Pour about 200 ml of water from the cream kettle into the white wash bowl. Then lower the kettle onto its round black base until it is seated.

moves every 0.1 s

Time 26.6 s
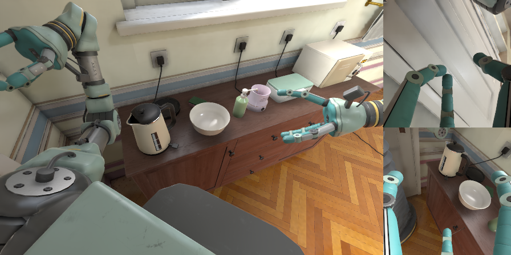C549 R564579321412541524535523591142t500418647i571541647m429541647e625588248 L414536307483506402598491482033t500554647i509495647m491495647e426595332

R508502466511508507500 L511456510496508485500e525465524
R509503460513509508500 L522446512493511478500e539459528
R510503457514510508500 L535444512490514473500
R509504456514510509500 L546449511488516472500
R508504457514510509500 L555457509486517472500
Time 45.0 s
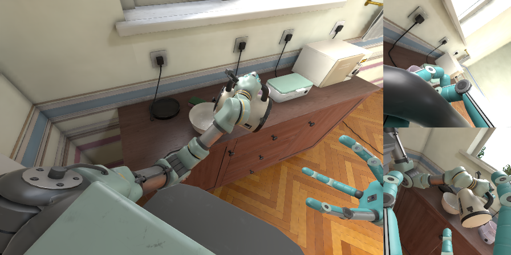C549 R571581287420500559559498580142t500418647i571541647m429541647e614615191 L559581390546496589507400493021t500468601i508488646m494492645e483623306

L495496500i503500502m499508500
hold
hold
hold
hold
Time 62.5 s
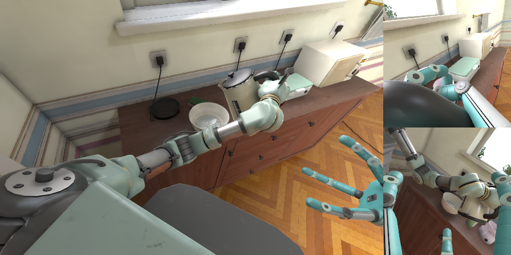C549 R571581287420500559559498580142t500418647i571541647m429541647e614615191 L578579382547499588583467456016t500469601i508498645m491496646e487610319

L443502532503495514500
L439508534503495512500e450497522
L438510535502495512500
L438511535502495512500
L438511534502494512500
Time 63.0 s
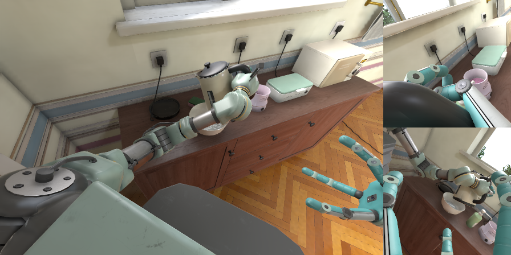C549 R571581287420500559559498580142t500418647i571541647m429541647e614615190 L554582396540502592590483461016t500469601i507498645m491496646e467609327

L439512534502494512500
L439511534502494511500
L438511535502494511500
L438511534501495512500
L438511534501495512500
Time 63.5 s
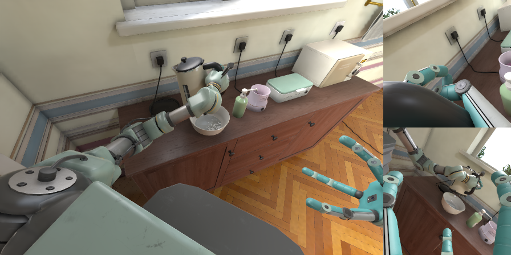C549 R571581287420500559559498580142t500418647i571541647m429541647e614615190 L528588410532504595595497468016t500469602i507498645m491496646e447608329

L439511534501494512500
L439511534502494512500
L440509534502494512500
L441510533502495512500
L446512530501495511500
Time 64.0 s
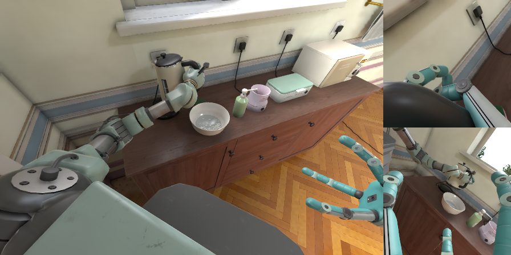C549 R571581287420500559559498580142t500418647i571541647m429541647e615615190 L503594424524505597596511476016t500469602i507498645m491496646e431604329

L452516526501496510500
L463520520501496509500
L474524514500497509500
L485528508500498507500
L493528503500499506500
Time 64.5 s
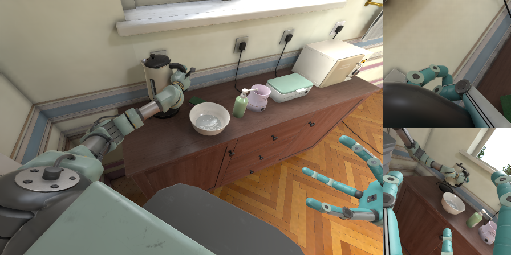C549 R571581287420500559559498580142t500418647i571541647m429541647e615615190 L489602432519505598596521481016t500469602i507498645m491496646e426604327

L498528500499500505500
L500525499
L501524498499500504500
L501522498499500504500
L501514498
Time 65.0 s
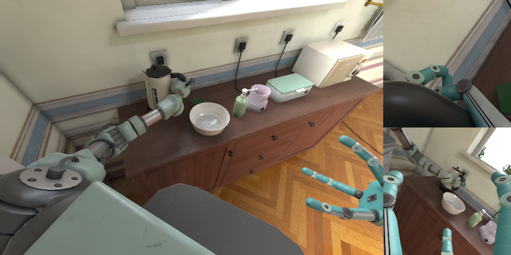C549 R571581287420500559559498580142t500418647i571541647m429541647e615615190 L488615433518505598595525481016t500469602i507498645m491496646e428609324

hold
hold
hold
hold
hold
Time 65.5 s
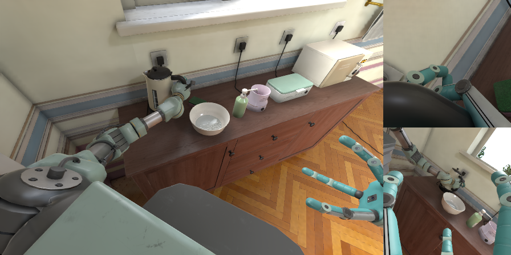C549 R571581287420500559559498580142t500418647i571541647m429541647e615615190 L488617433518505598595525481016t500469602i507498645m491496646e429610323

hold
hold
hold
hold
L500498499
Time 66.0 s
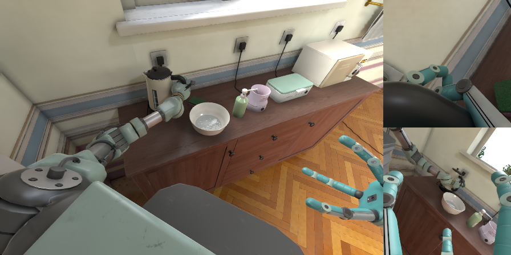C549 R571581287420500559559498580142t500418647i571541647m429541647e615615190 L488617433518505598595526481016t500469602i507498645m491496646e429610323

hold
hold
hold
hold
hold
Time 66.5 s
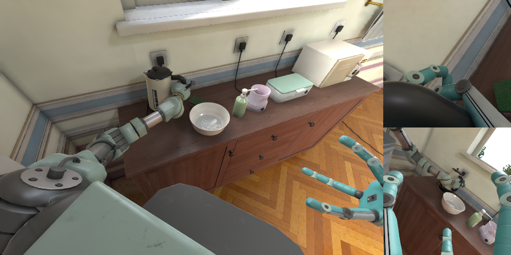C549 R571581287420500559559498580142t500418647i571541647m429541647e615615190 L488617433518505598595526481016t500469602i507497645m491496646e429610323

L499498499
L498500504
L496502509
L495504513
L495506513
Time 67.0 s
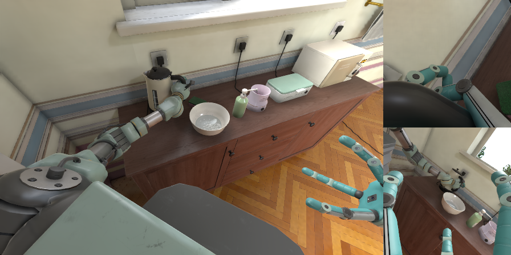C549 R571581287420500559559498580142t500418647i571541647m429541647e615615190 L487618436518505598595526481016t500469602i507498645m491496646e431610324

L496507510
L498508505
L499508501
L499508498
L499508497
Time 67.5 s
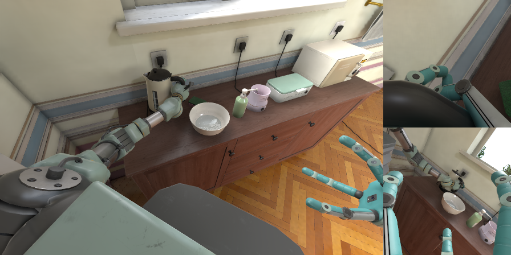C549 R571581287420500559559498580142t500418647i571541647m429541647e615615190 L486622438518505598595526481016t500469602i507497645m491496646e433611324

L499508496
L499506496
hold
Li500501500
hold
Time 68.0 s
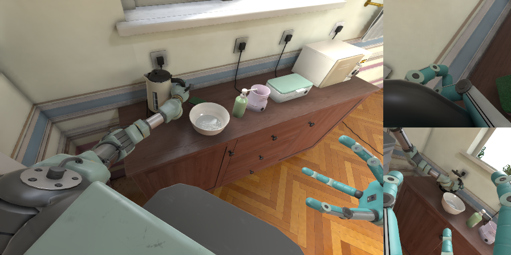C549 R571581287420500559559498580142t500418647i571541647m429541647e615615191 L486624438518506598595527481017t500469601i508498645m491496646e434612324

hold
hold
hold
hold
Lt500510522i506497500m499499500
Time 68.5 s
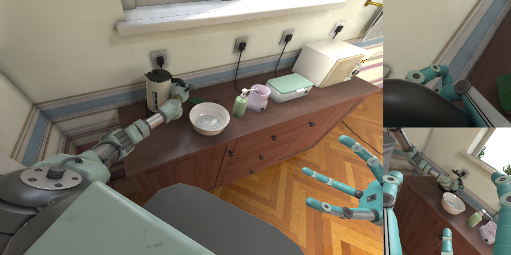C549 R571581287420500559559498580142t500418647i571541647m429541647e615615191 L486625438518507598594527481017t500469601i508499645m491496646e433611324

Lt500513525i507496500
Lt500515524
Lt500516517i506496500m499499500
Lt500518516i503498500
Lt500519513i499501500
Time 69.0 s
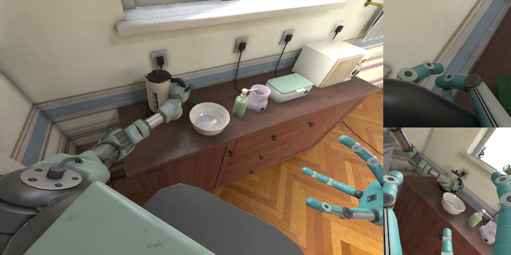C549 R571581287420500559559498580142t500418647i571541647m429541647e615615191 L486625438518507598594527481009t500491635i516493645m490494647e433611324

Lt500517509i494504500
Lt500512504i494505501
Lt500511502i494505500
Lt500513503i494506499
Lt500521506i494504498
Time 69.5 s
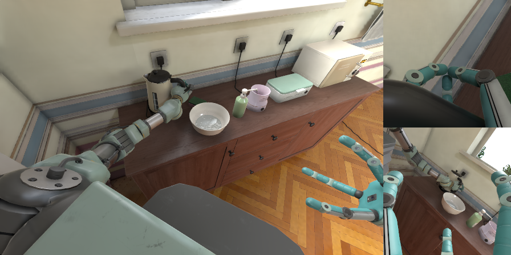C549 R571581287420500559559498580142t500418647i571541647m429541647e615615191 L486625438518507598594527481006t500512644i509499646m489494647e433611324

Lt500522506i497502498
Lt500521504i502497499
Lt500520501i506494500
Lt500519500i506494500
Li507494500
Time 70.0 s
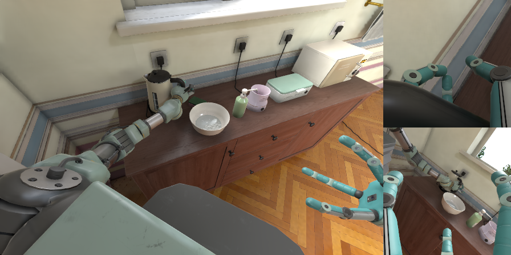C549 R571581287420500559559498580142t500418647i571541647m429541647e615615191 L486625438518507598594527480030t500545650i510496644m489494647e433611324

Li507496502
Li506499503
Li501504502
Li496508500
Li495507500
